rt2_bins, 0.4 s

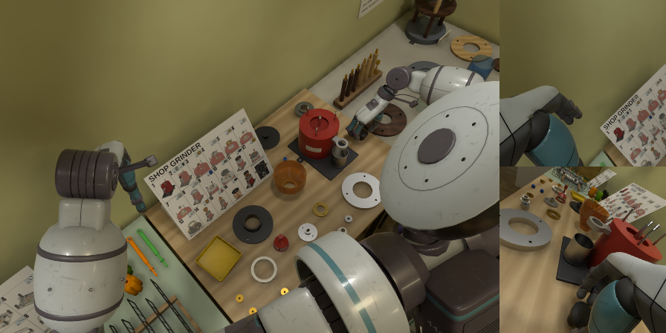R 608 -354 45, 0 -1 -100, 8 100 -1, 49, tips 22 23 153, 34 93 155, 9 93 155. L 517 480 509, 0 0 -100, -100 0 0, 119, tips 21 14 152, 30 -130 154, 6 -130 154. Base. Camera -4 361 1208, 51 -18 -85, -45 -89 -9

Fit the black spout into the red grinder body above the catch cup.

0 128 128 128 128 128 128 184 128 131 128 128 123 128 128 124 128 128 128 128 128 128 128 0 128 128 128 128 128 128 128 128 128 128 128 128
